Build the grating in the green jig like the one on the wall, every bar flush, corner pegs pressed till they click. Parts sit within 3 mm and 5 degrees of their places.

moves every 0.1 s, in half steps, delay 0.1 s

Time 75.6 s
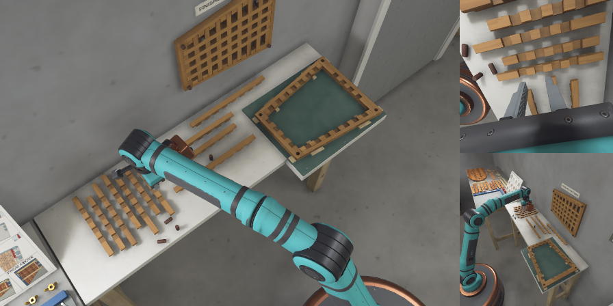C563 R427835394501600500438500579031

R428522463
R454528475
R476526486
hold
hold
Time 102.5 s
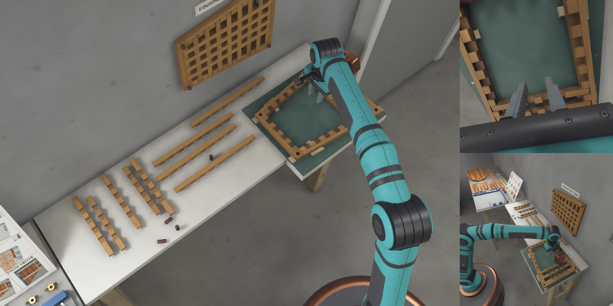C563 R560835474500600501439500579031

R371496428
R371498428
R370498430
R373496428
R373496428
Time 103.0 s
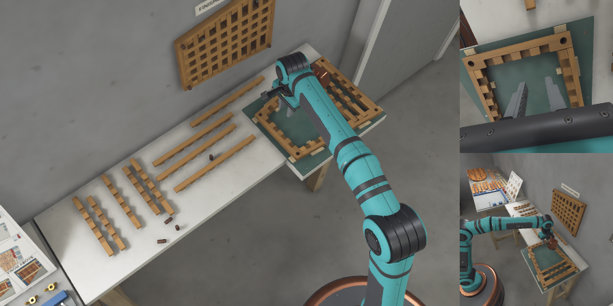C563 R534834460500600501439500579031

R373496428
R371498428
R371498428
R371498428
R370496430
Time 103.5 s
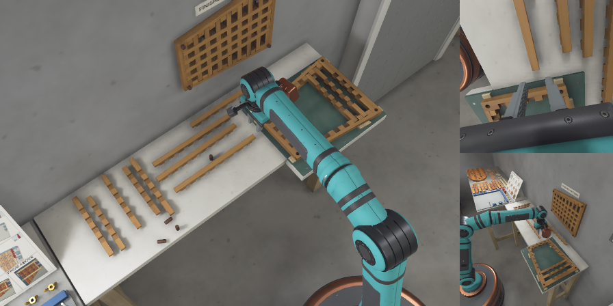C563 R508834445500600501439500579031

R370496430
R370496430
R371498428
R373498428
R372498430
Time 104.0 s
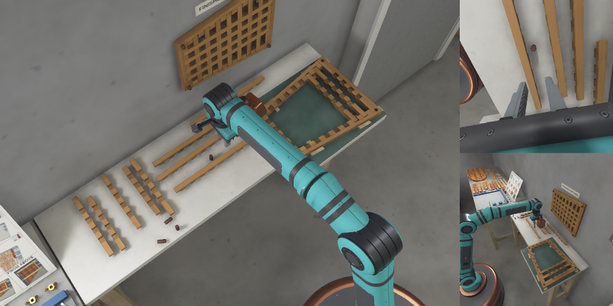C563 R482834431500600501439500579031

R372496430
R372498430
R372498430
R372498430
R374500431
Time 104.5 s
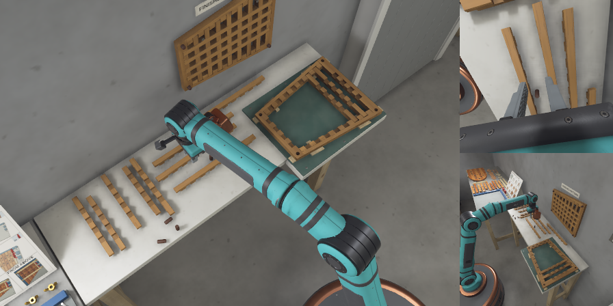C563 R456834417500600501439500579031

R376502433
R387508437
R402514446
R424522458
R450530473
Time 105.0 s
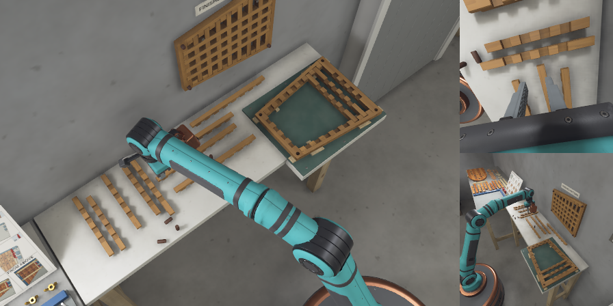C563 R432836404500600501439500579031

R474528485
R491518492
hold
hold
hold
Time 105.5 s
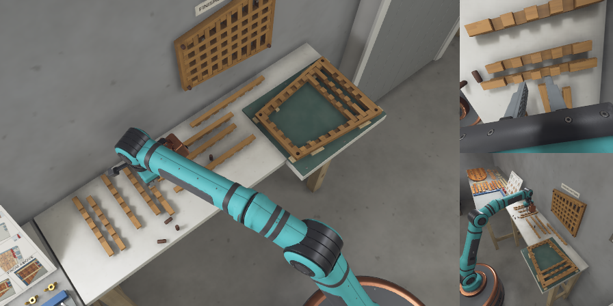C563 R427841401500600501439500579031

hold
hold
R504496501
R506496503
hold
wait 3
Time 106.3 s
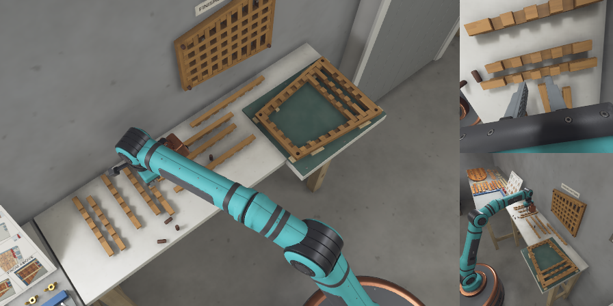C563 R427841402500600501439500579031

R504512501
R504528501
R504544499
R504552499
R504546499
R504538501
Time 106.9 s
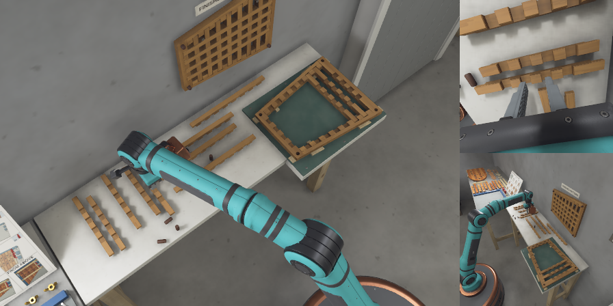C563 R427848402500600501439500579031

R502520500
hold
hold
R502498500500500500469
hold
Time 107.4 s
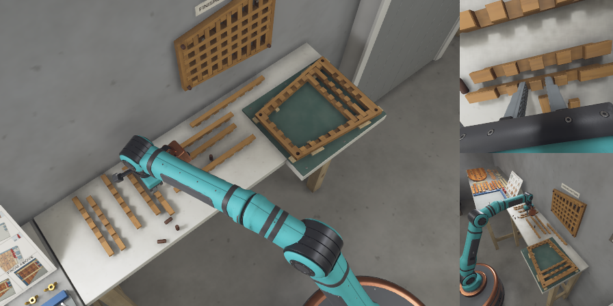C563 R427852402500600501439500579031

hold
hold
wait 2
R502478498
R504458501
R513430504
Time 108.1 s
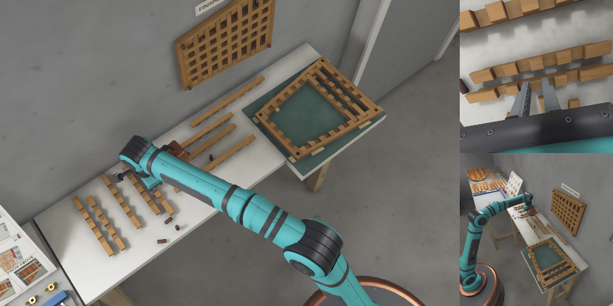C563 R427851402500600500439500579020

R526416511
R558418529
R588432544
R615452559
R627472564
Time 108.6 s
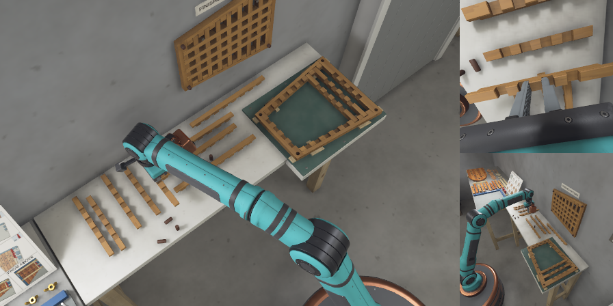C563 R437837407500600500439500579020

R632486567
R634494567
R636496569502500500500
R636498569
R636496567
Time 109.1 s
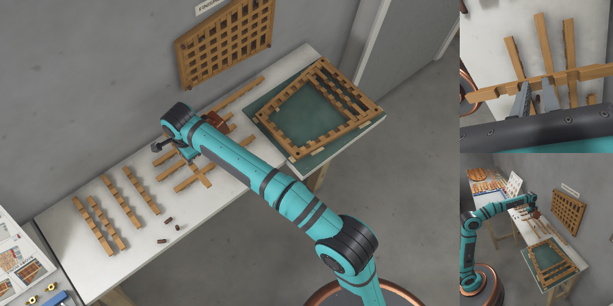C563 R463834421499600500439499579020

R634496567
R634496567
R634498567
R634496567
R634498567
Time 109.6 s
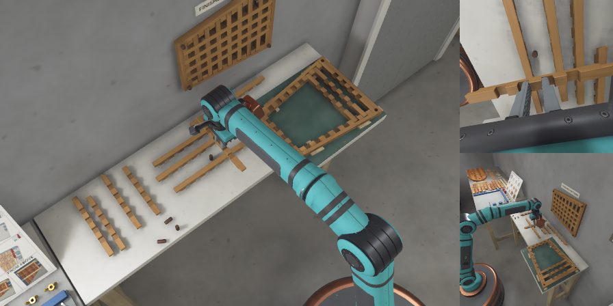C563 R490834435499600500439499579020

R634496569
R634496567
R634498567502500500500
R634498567
R632498567
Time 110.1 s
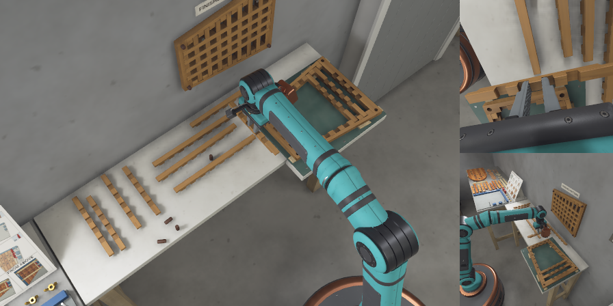C563 R517834449499600501439499579020

R632496569
R632496569
R634498569
R634498567
R633498565
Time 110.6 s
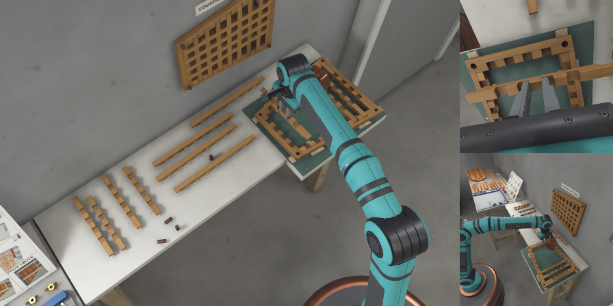C563 R544834464498600501439498579020

R631502564
R625508561502500498500
R610518554
R589530545
R560536529
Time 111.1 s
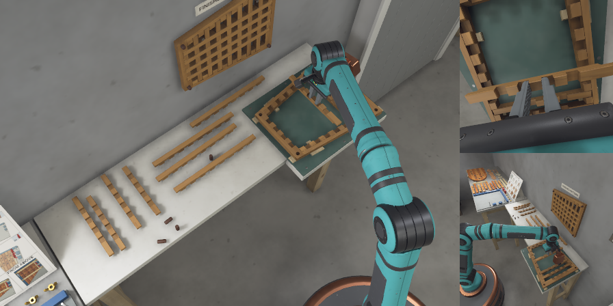C563 R569837477498600501439498579020

R536538517
R515528505
R506514501
hold
hold
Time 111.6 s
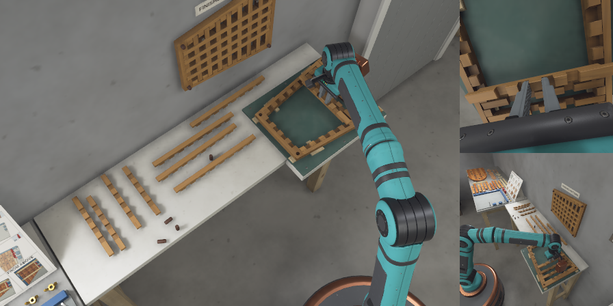C563 R575843480499600502439498579020

hold
hold
hold
R499496496
R497496495
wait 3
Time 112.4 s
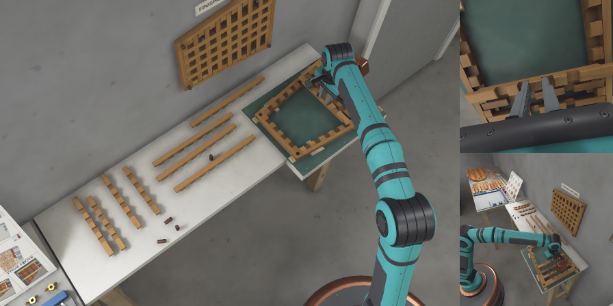C563 R575843480499600502439498579020

R499506496502500502500
R499514496
R499518496
R498518498502500500500
R501514496
R501508494
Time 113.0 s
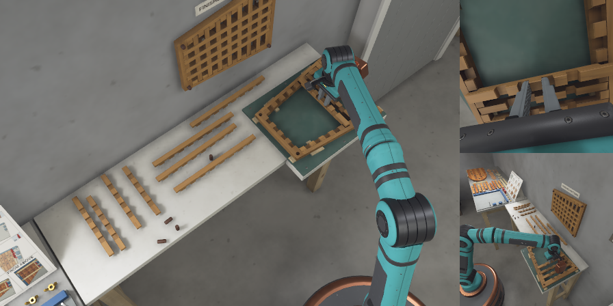C563 R574846480498600502439497579020

R501506494498500498500
R500506498496500497500
R500508498
R500508498496500497500
R500508498
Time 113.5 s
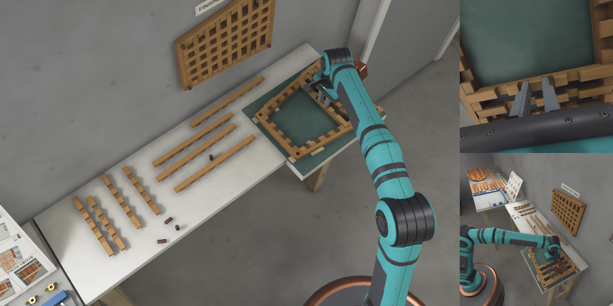C563 R575848480499600501439498579020

hold
R498502498
hold
hold
R498498498502500502510
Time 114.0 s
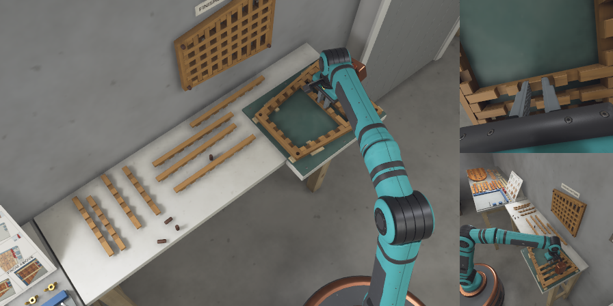C563 R575850480500600500439500579020

R498498498502500502508
hold
hold
hold
hold
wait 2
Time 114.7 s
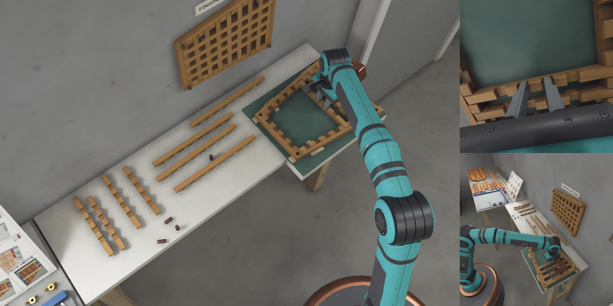C563 R574850480499600500439499579028

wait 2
R500494498
R500478498
R499460496
R490436490
R475424483500500500503
R445428466
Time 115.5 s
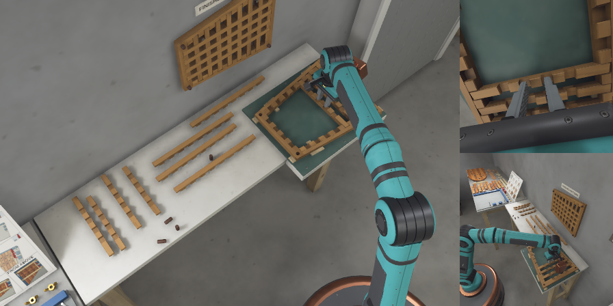C563 R574843479499600501439499579028

R416444450
R392464436
R381478428
R377488425
R375494425
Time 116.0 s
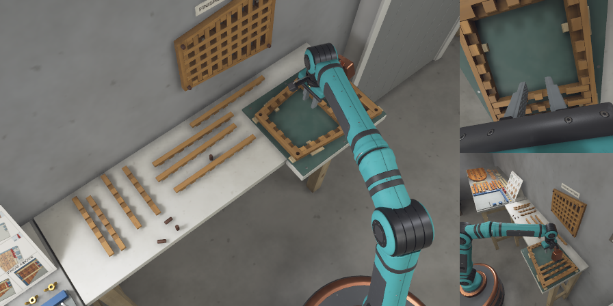C563 R555835469500600500439500579031

R375496425
R373498424
R373498426
R373496426
R375496425
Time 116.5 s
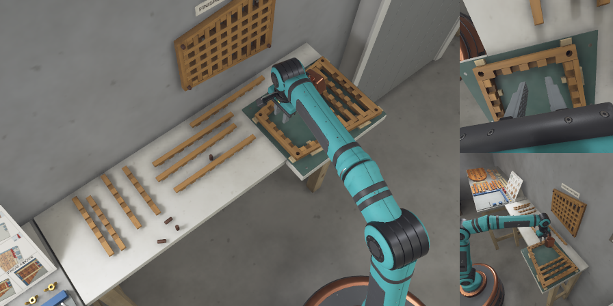C563 R530834454500600501439500579031

R375496425
R375496425
R375498425
R375498425
R375498425
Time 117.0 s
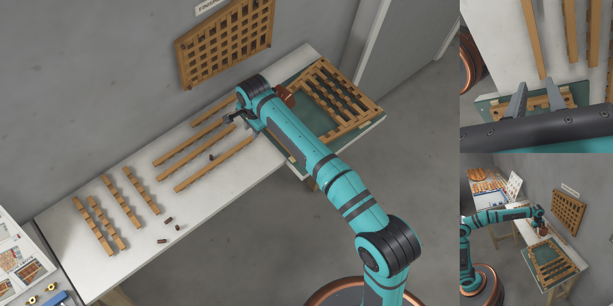C563 R505834439500600501439500579031

R373496426
R373498426
R373498426
R375498425
R377496425
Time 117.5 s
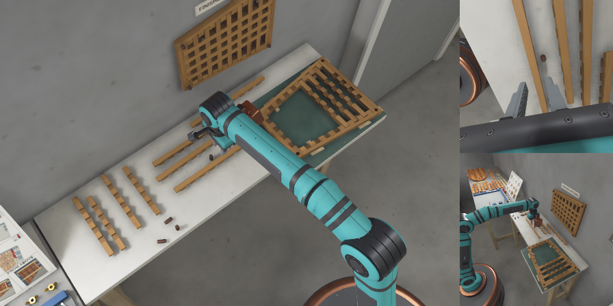C563 R479834424500600501439500579031

R377496427
R375498427
R375498427
R375498427
R377498427
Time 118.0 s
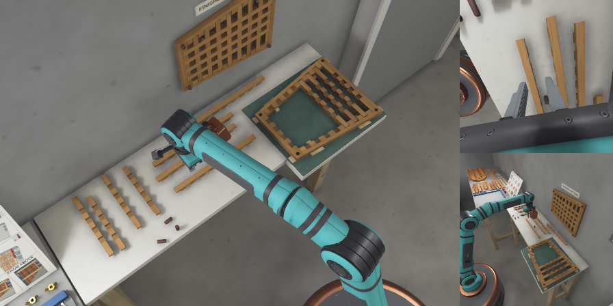C563 R454834409500600501439499579031

R377498427
R377498427
R377498427
R377498427
R377498427
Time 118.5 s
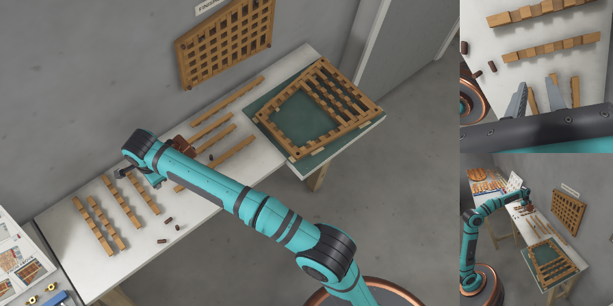C563 R428834394500600501439499579031

R377498427
R377498427
R377498427
R381500430
R386504433
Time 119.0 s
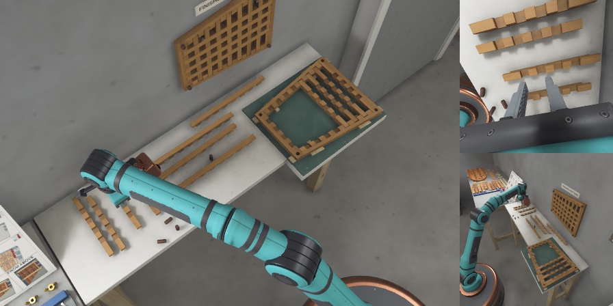C563 R403834379500600501439499579031

R399512441
R416518448
R441526465
R465528478
R486522489
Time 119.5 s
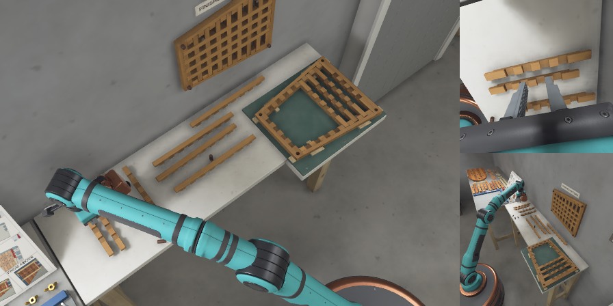C563 R384838368500600501439499579031

hold
hold
R502498500
hold
hold
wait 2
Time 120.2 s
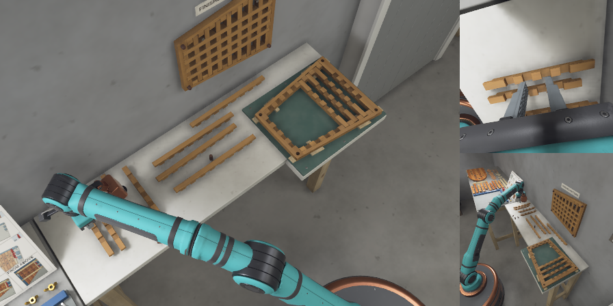C563 R383840367500600500439499579031

R506496501
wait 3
R504498501
hold
R504496501
R504502501
R504518501
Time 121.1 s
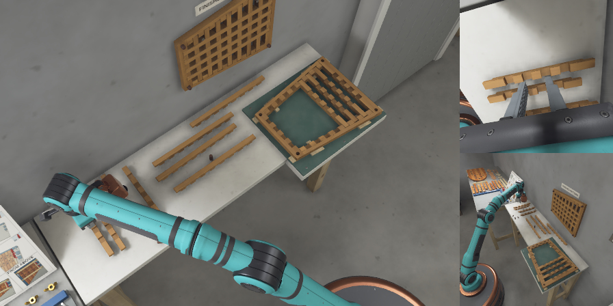C563 R383840368500600500439499579031

R504534501
R504548501
R502548500
R504542501
R502530500
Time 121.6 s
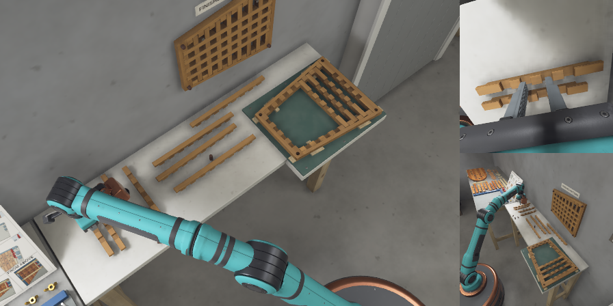C563 R383849368500600500439500579031

hold
hold
hold
R504496499500500500469
hold
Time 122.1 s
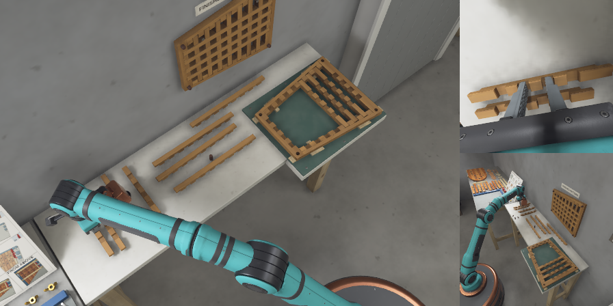C563 R383852368500600500439499579031

hold
R502498500
hold
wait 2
R502478500
R504458501
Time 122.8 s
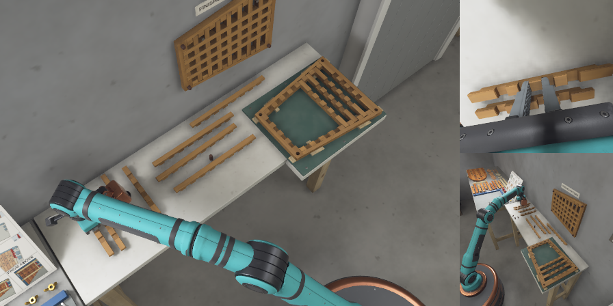C563 R383852368500600500439500579020

R511430504
R525416511
R554418528
R585430546
R611452561
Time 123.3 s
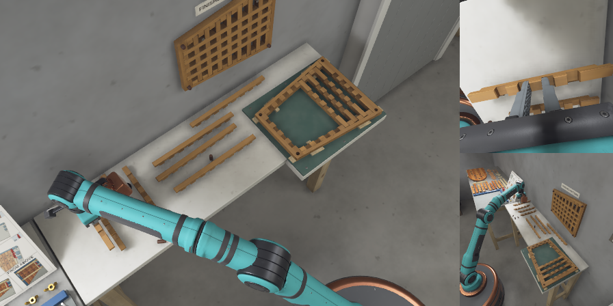C563 R390838372500600500439500579020

R624470567
R627486572
R629492572
R631494572
R631496572
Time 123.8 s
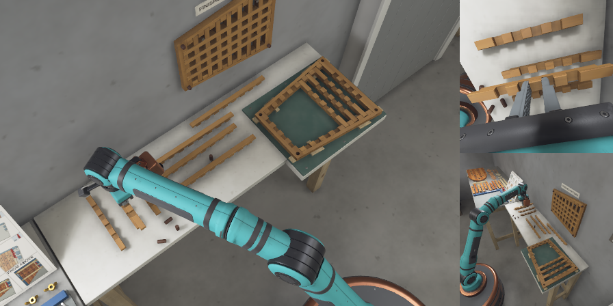C563 R415834386499600500439500579020

R632496571
R632496571
R631496572
R631496572
R631496572502502500500
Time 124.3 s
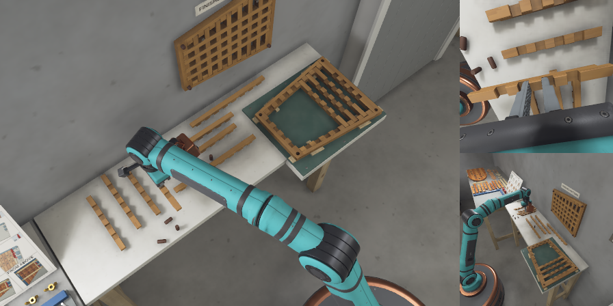C563 R441834401499600500439500579020

R631496572
R631496572
R629498572
R629496572
R630496570
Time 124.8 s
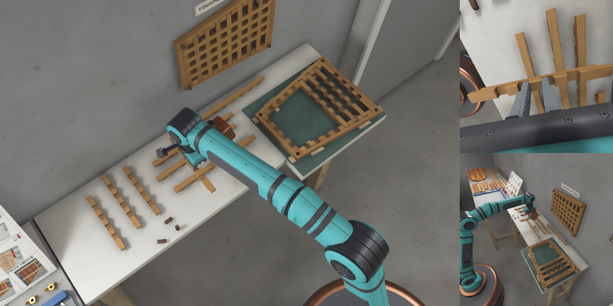C563 R467835416499600500439499580020

R632496571
R632498571502500498500
R629498572
R629496572
R629496572
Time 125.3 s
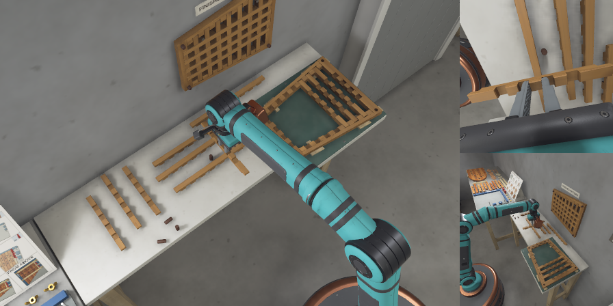C563 R493834431499600501439499579020

R629496572
R630498570
R630498570
R630498570
R630496570502500500500
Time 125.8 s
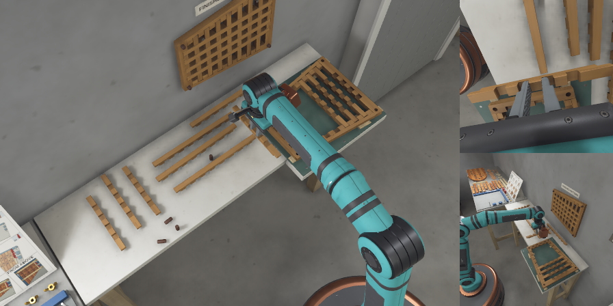C563 R519834446499600501439498579020

R628496570
R628496570
R627498572
R627498572
R626502569
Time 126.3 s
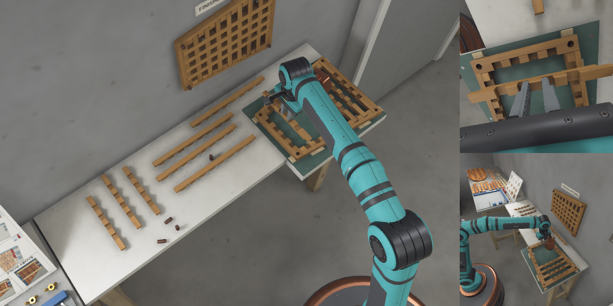C563 R545834461498600501439498579020

R620508564
R606520556
R585530546
R557536531
R534536516
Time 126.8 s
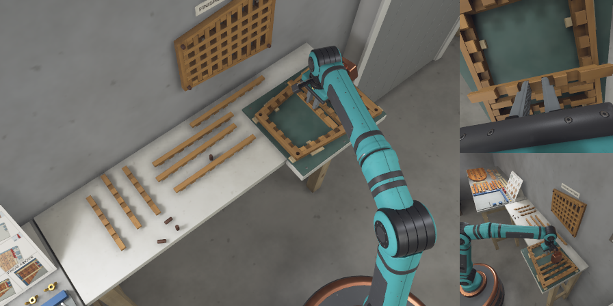C563 R565839473498600501439498579020

R515526507
R506514501
hold
hold
hold
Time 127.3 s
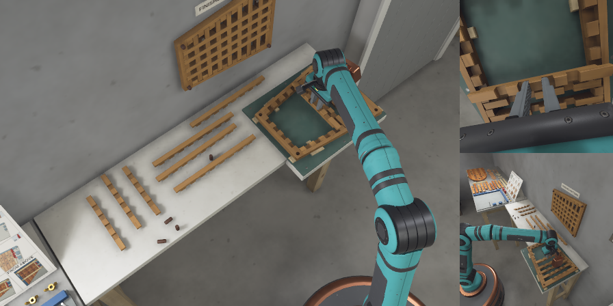C563 R567843474499600502439498579020

hold
hold
R499496496
R497498495
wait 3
R498504498502500500500
R498512498
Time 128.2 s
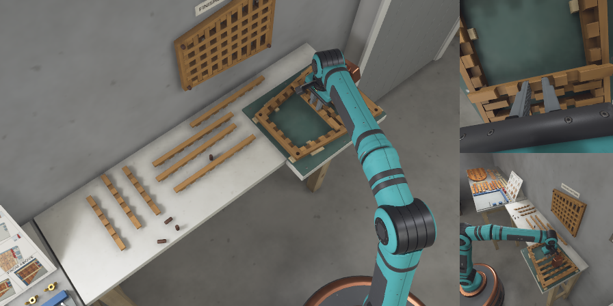C563 R567843474499600502439498579020

R498518498502498502500
R500518498
R503512496
R503508494
R501506494498500498500
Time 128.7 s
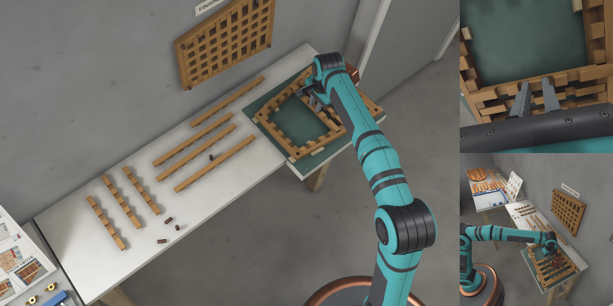C563 R567847474497600502439496579020

R501508496
R500508498497500495500
R500508498
R498506498
R498504498
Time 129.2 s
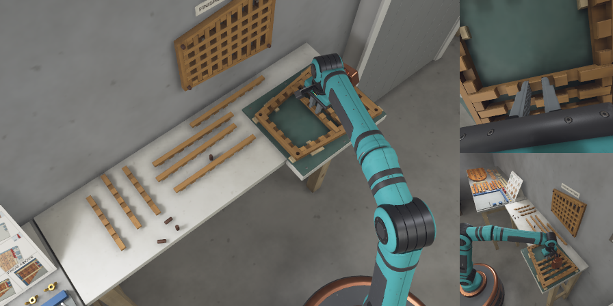C563 R567849474499600501439499579020

hold
hold
hold
R500498498500500500510
R500498498500500500508
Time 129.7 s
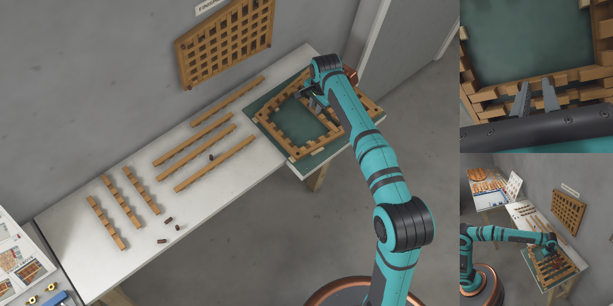C563 R567849474500600500439500579020

hold
hold
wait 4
R499494496502500500503
R499478496
R497458495
